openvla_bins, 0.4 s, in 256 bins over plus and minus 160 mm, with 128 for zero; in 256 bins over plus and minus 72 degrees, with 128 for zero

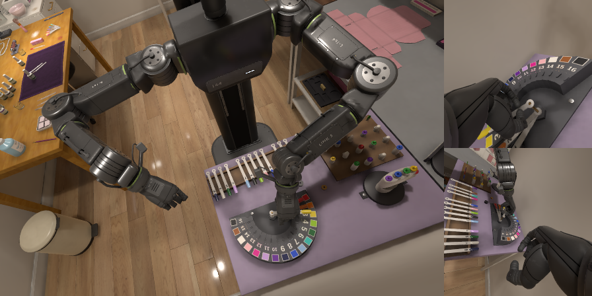R -130 138 648, 20 47 86, 89 28 -36, 10, tips 15 23 91, 15 56 91, 5 37 62, -8 34 55, -18 32 50. L 181 207 718, 8 47 88, -5 -88 48, 0, tips 15 -29 91, 16 -47 92, 6 -36 59, -8 -34 53, -18 -33 47. Base. Camera 809, -20 -47 -86

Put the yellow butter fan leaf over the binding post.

128 128 128 128 128 128 33 128 128 128 128 128 128 128 128 128 128 128 128 128 128 128 129 131 133 128 128 128 2 128 128 128 128 128 128 128 128 128 128 128 128 128 128 128 128 128 128
